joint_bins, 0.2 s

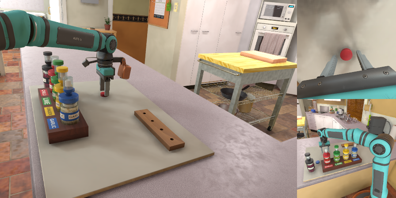R joints -36 6 95 0 79 32, 593 387 37, 0 0 -100, -7 100 0, 58. Camera 345 -563 432, 42 82 -40, 90 -42 9

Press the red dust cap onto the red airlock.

128 128 129 128 127 128 135
